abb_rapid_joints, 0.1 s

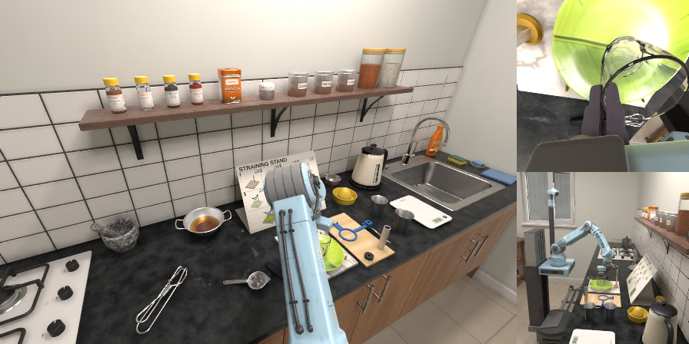R joints 15 51 -30 85 6 62 -7, 543 -327 95, -8 -5 -100, -86 -50 10, 3. Torso joints 576. Base. Camera 22 145 731, 79 -38 -48, -43 -90 0
MoveAbsJ [14.7,51.0,-30.2,84.5,5.8,62.2,-6.7], vmax, fine, tool0;
g_MoveTo 3.4;
Set_torso [575.8];
Set_base [0.0,0.0,0.0];

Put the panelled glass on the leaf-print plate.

MoveAbsJ [14.7,51.1,-30.2,84.5,5.9,62.0,-6.7], vmax, fine, tool0;
g_MoveTo 33.4;
Set_base [0.0,0.2,0.0];
